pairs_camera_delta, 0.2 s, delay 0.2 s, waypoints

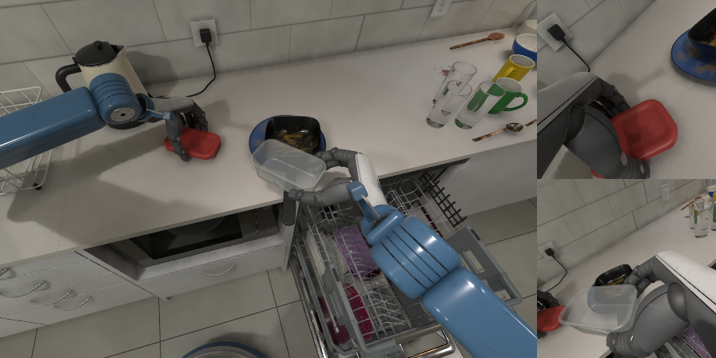R 89 -4 584, -66 -2 75, 56 -68 48, 71, tips 21 15 177, 34 108 178, 9 106 178, -15 61 79, -31 59 72. L -233 -122 822, 17 59 79, -29 79 -54, 98, tips 21 -1 176, 30 -121 178, 7 -121 177, -18 -121 173, -39 -120 155. Camera 1533, 0 -56 -83

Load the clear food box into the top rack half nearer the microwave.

R: position x=+150 y=+33 z=-15 rotation rx=-0.7 ry=+5.8 rz=+6.9 grip=-16 thumb thumb_x=+2 thumb_y=+23 thumb_z=-2 index index_x=-1 index_y=-10 index_z=-2 middle middle_x=+0 middle_y=-12 middle_z=-3 ring ring_x=+0 ring_y=+0 ring_z=+0 little little_x=+1 little_y=+0 little_z=+0 | L: position x=+0 y=-43 z=-64 rotation rx=-3.7 ry=+9.7 rz=-6.6 grip=+21 thumb thumb_x=+0 thumb_y=+5 thumb_z=+0 index index_x=+0 index_y=-15 index_z=+0 middle middle_x=-1 middle_y=-16 middle_z=+0 ring ring_x=+0 ring_y=-16 ring_z=+0 little little_x=+0 little_y=-18 little_z=-4
